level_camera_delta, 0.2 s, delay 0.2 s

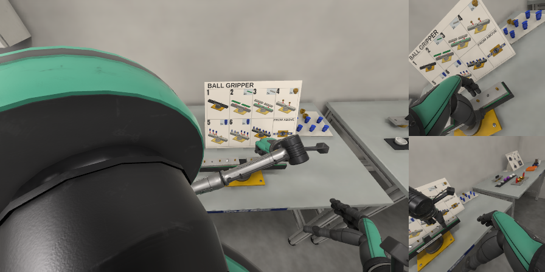R 300 459 160, -42 65 64, 84 1 54, 96, tips 15 -12 123, 21 106 124, 4 106 125, -13 107 122, -28 104 102. L 237 539 396, 0 100 2, 7 2 -100, 35, tips 15 -24 124, 24 -74 125, 7 -75 125, -10 -42 56, -22 -42 51. Base. Head 58 46. Camera 635, 0 72 70, 100 0 0

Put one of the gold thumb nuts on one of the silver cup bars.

R500500500t500500500i500500500m500500500r500500500 L499474499500500500504t500504500i500500500m500501500r500502508l501502505 B500500500
